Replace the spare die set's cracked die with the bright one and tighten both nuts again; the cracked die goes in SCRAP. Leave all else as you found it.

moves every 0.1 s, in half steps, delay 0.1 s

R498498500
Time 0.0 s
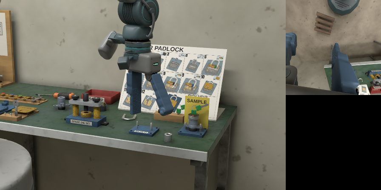C514 R498581519500600500428500569090e451448471

R498498500500496498500
R496496499500490498500
R496496499501480496500
R496496497499470494495
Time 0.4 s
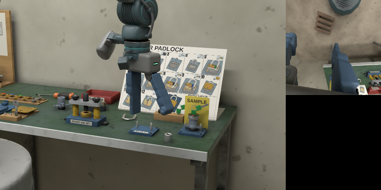C514 R498580519501600500423501564090e450448471

R496496497499464492500
R496494499499462492494
R496494499499462492500
R496494499499462492494
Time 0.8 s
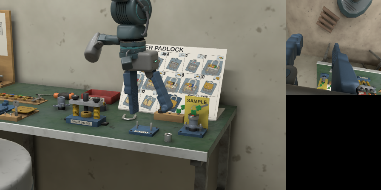C514 R497580519507600501409506541079e448447470

R496494499499462492500
R496494499499462492494
R496494499499462492500
R496494499499460492493
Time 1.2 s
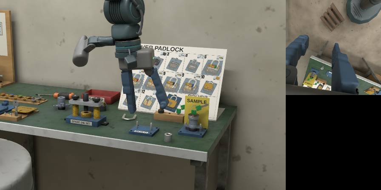C514 R497579519512599503402512515067e445445469

R498494502499460492500
R496496499499462492494
R496496499501462492500
R496494499501462492494
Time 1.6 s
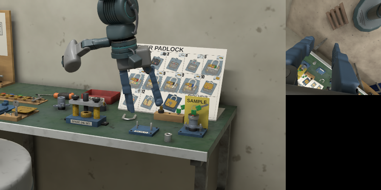C514 R496579520517598507402518487054e443444468

R496494499499462492500
R496494501499462492494
R494494501499462492500
R496494501499462492500
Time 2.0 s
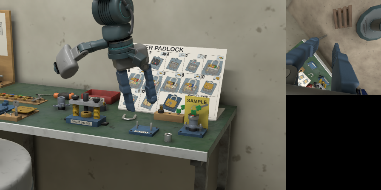C514 R495578520520597512412524458042e441443466

R496494501499460492500
R496494499499460492500
R494494499499462492500
R494494499499462492500
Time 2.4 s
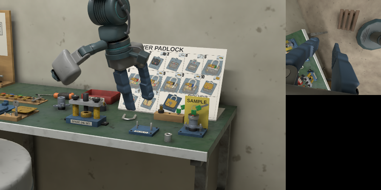C514 R495577520522596517427528438042e440442464

R496496501499462492500
R496496501499464494500
R496496501499470494500
R496494499501478496500
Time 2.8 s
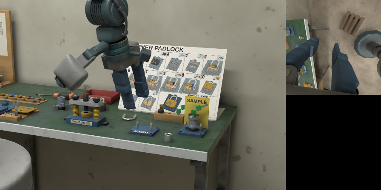C514 R494577521522595522446530422042e440441463

R496496497501488496500
hold
R498498500500500500500
R498498500
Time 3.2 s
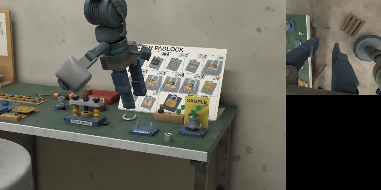C514 R494577521522595523451531419042e439441462

hold
hold
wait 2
R496496497
hold
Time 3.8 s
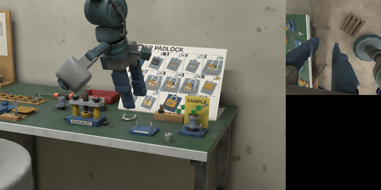C514 R494577521522595523450531419042e439441462

hold
hold
B501501500
B503508502
B509520506
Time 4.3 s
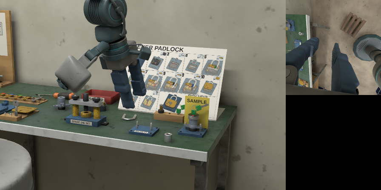C514 R494576521522595523450531419042e439441463

B515534511
R495498505 B520546515
B523554517
B524559518
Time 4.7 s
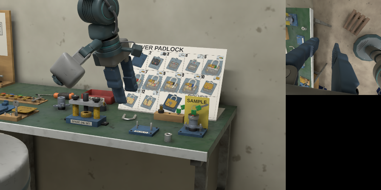C514 R484576538521595524453531417042e430441481

B524559518
B523555517
B521548515
B516537511
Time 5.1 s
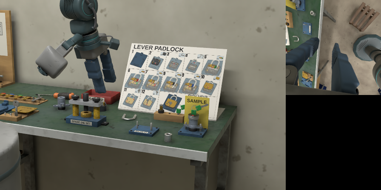C514 R468576565520595525457531415042e418441504

B510524507
B505510504
B508505503
B518507504
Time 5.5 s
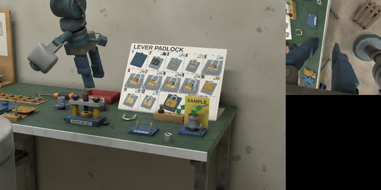C514 R462576574520595525459531414042e414441511

B531513508
B543518511
B552522514
B558525515
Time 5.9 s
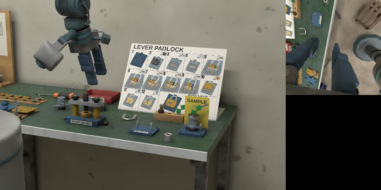C514 R464576590519595526461531413042e418441529

B561526516
B561526516
B558525515
B552522513
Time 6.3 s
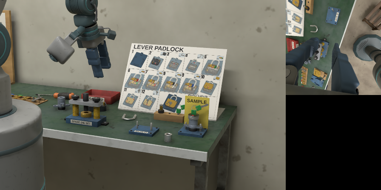C514 R465576623517595526465531412042e422441555

B544518511
B533514509
B520509506
hold
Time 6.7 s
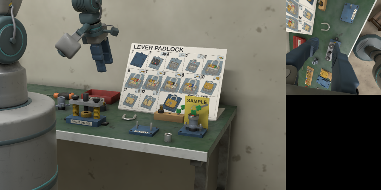C514 R465576639517595527467531411042e423441571

hold
hold
hold
hold
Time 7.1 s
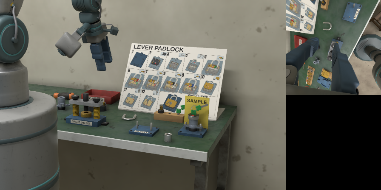C514 R465576640517595527468531411042e423441571

hold
hold
R493506495495500503500
R487518492491500507500
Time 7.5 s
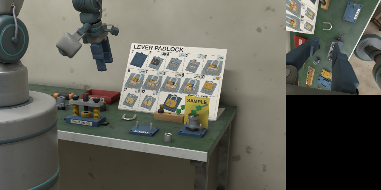C514 R465576640517595527468531411042e424441572

R479534491482500512500
R475542489476500515500
R474548486473500517500
R476546487473500517500
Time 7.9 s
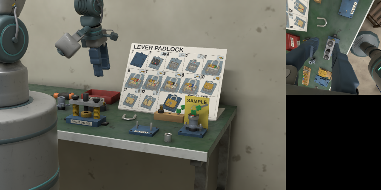C514 R461584638508599513465515407042e428445580

R479536489480500513500
R487524492487500508500
R493512493
R497504495498500502500
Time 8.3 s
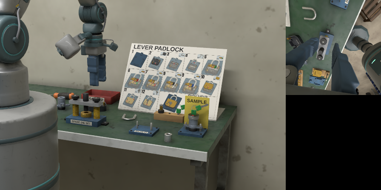C514 R458591636500600500465500406042e431449587

hold
R500498500
hold
hold
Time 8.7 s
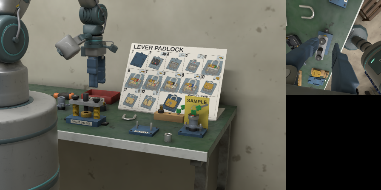C514 R458591636500600500465500406042e431450587

hold
R497512506
R496528514
R495546524
R494554529
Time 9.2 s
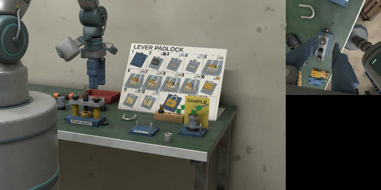C514 R457595639500600500465500406042e433453592

R494556525
R497548520
R500534512
R501520510
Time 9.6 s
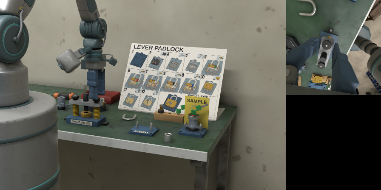C514 R457606644500600499465499406042e435460601

R501506506
hold
hold
R502498502502500500476
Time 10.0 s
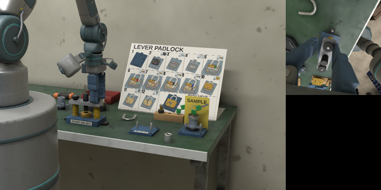C514 R457608644500600499465499406042e436461602

hold
hold
hold
hold
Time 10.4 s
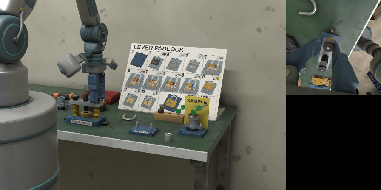C514 R457608644499600500465499406029e436461602

hold
hold
hold
R502498498502482498500
R505498497502462498500
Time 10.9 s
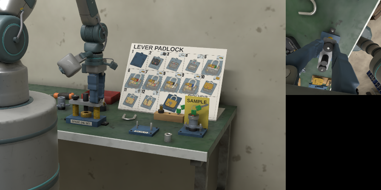C514 R457608644499600499468499405028e436461602

R508498497502432498500
R512498498502408498500
R514498500502394498500
R512498502502398498510
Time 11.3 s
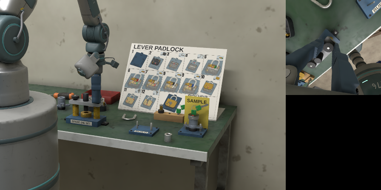C514 R459608644499600499527500404028e437461602

R510498499502434498506
R505498497502482498500
R495498493502546498500
R485496492500596500500
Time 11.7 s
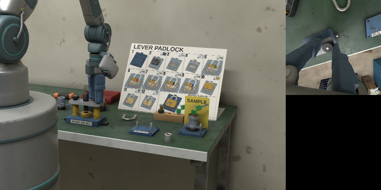C514 R460608644500600500543500410035e438461601

R480498495500622500500
R480498499500626500500
R481498503500626500500
R483496506500626500500
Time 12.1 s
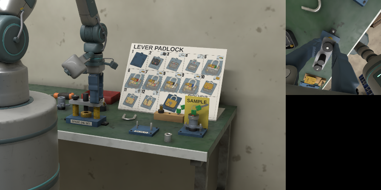C514 R456608644500600500459500409035e435461602

R486498510502626500500
R488498513502626500500
R492498515502626502500
R496498516502618502490
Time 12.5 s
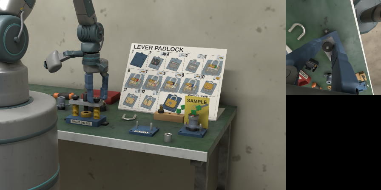C514 R454608647500600500403500475035e434461603

R501498510502576500500
R504498501500522500500
R503496490500454500500
R502496484500404500500
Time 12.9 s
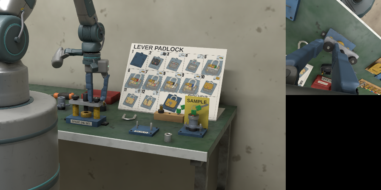C514 R454608648500600500400500497029e434462603

R504496482500378500500
R508496483500374500494
R512496486500372500500
R514496488500374498500
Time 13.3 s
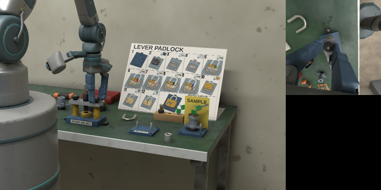C514 R456608645499600501438500421029e436461602

R515496492500374498500
R517496494501376496500
R518496498501376496500
R516496502501384496510
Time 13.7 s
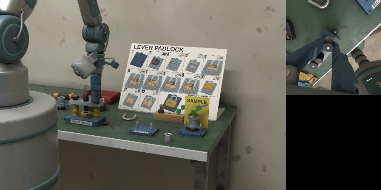C514 R459608644499600500522500402029e437461601

R512498500500424498506
R506498497500476498500
R497498494500544498500
R491498491500596498500
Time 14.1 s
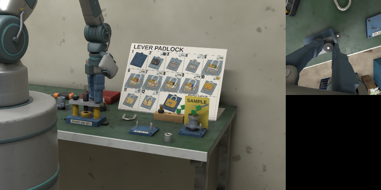C514 R459608644499600500544500410029e438461601

R485498492500624498500
R482498496500630500500
R479498503500628500500
R483498508500626500500
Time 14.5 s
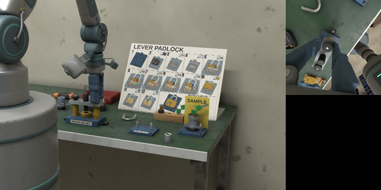C514 R456608644500600500458500409035e436461602

R484498510502626500500
R488498513502626502500
R492498515502626502500
R496498516500616500489
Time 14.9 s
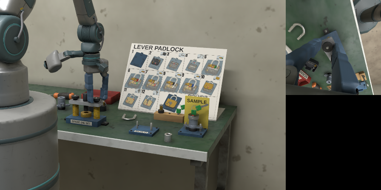C514 R454608647500600500403500475035e434461603

R501498510500576500500
R504496503
R505496497502504500500
hold
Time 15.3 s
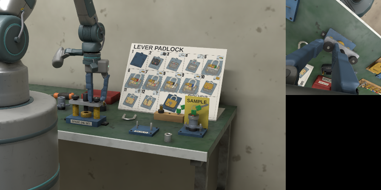C514 R455608649500600500400500509029e434462604

hold
R499496496500500500495
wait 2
R499496490500450500500
R500496484500400500500
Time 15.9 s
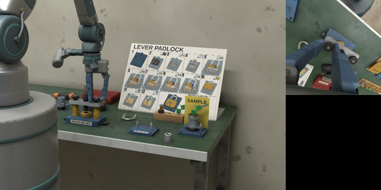C514 R454608648500600500400500498029e434462603

R505496480500374500500
R509496481498374498500
R512496484498376498500
R514496488498374498500
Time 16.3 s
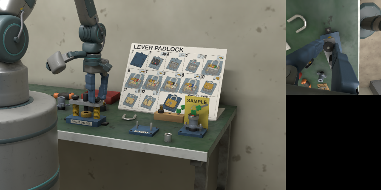C514 R456608645499600501438500422029e435461602

R516496490500374498500
R517496494500374498500
R518496498500376498500
R516496502500382498510
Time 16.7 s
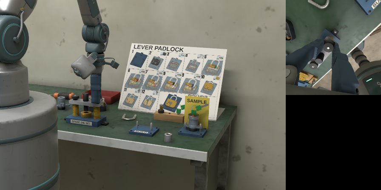C514 R459608644499600500522500402028e437461602

R512496500502424498506
R507496495502478498500
R495498491500546498500
R485498494500596498500
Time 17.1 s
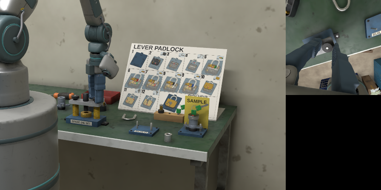C514 R460608644499600500542500409034e438461601

R480498497500622498500
R480498499500626500500
R482498502500626502500
R483498506500626502500
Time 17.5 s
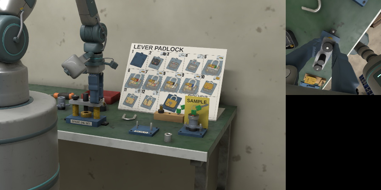C514 R456608644500600500458500409034e435461602

R484498510500626500500
R488498514500626500500
R492498515502626500500
R496498516502618500490
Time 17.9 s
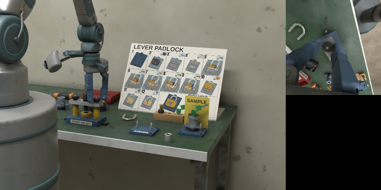C514 R454608647500600499403500475034e434461603

R501498508502576500500
R504496503502522500500
R505496491502454500500
R502496486500404500500
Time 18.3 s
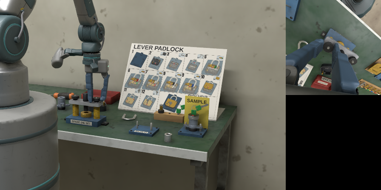C514 R455608648500600500400500496029e434462603

R504496482500378500500
R508496483500374500495
R510496485500374498500
R514496488498376498500
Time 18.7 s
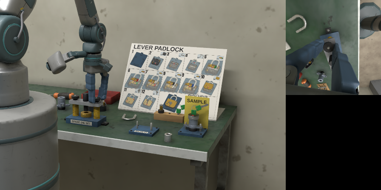C514 R456608645499600501438500421028e436461602

R515496492499374496500
R517496494501374496500
R516496498500374498500
R516496500500384498510
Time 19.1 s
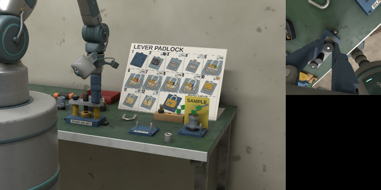C514 R459608644499600500523500403028e437461601

R512496500500424498507
R507496495501478496500
R495498491500546498500
R485498492500596498500
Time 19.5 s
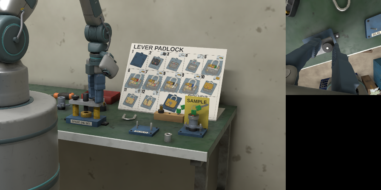C514 R460608644500600500543500410035e438461601

R480498497500622500500
R480498499500626500500
R483498504500626500500
R483498506500626500500
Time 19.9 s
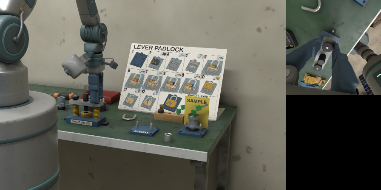C514 R456608644500600500459500409035e435461602

R484498510502626502500
R488498513502626502500
R494498515500626500500
R496498516500618500489
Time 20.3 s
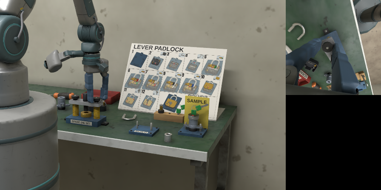C514 R454608647500600500403500475035e434461603

R501498510502576500500
R504496503502530500500
hold
hold
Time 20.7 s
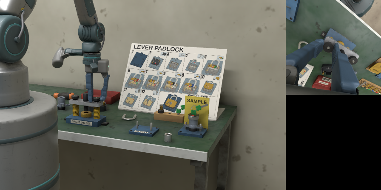C514 R455608648500600500400500509028e434462604

R499496496500500500495
R499496496500500500500
hold
hold
R499496490500450500500
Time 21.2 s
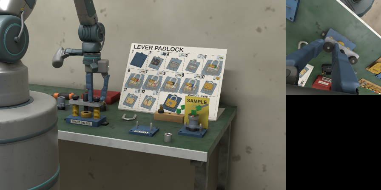C514 R455608648500600500400500509028e434462604

R502496484500400500500
R504496482500376500500
R508496483498374498500
R512496486498374498500
